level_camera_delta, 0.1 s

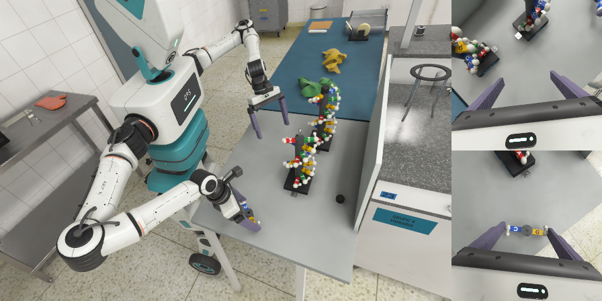R -66 734 449, 37 92 13, 33 0 -94, 116. L 71 670 799, 15 95 -29, -88 0 -47, 128. Base. Camera 780, -14 68 72, 98 20 0

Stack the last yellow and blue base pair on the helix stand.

R515456510500513500491 L500500500 B500500500
